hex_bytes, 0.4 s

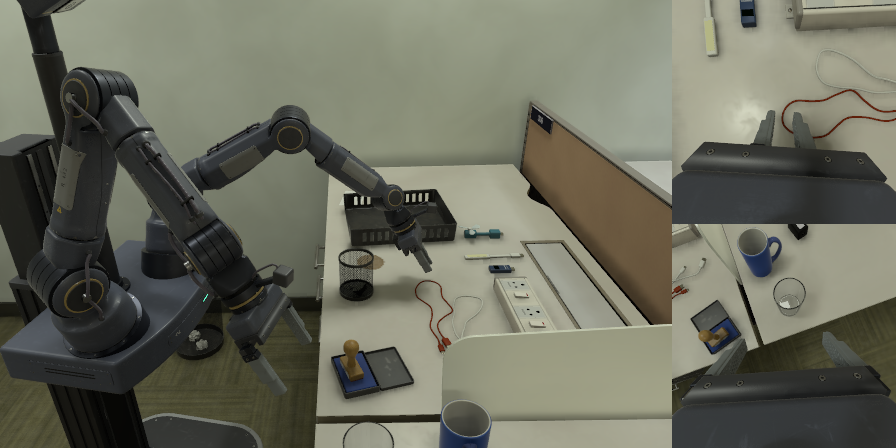R -88 573 643, 48 87 -14, -28 0 -96, 110. L 228 741 1201, 49 87 -9, -18 0 -98, 25. Camera 796, -1 45 89, 100 3 0

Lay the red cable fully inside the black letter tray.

8008008008008008000007907F89907C07F586AC58
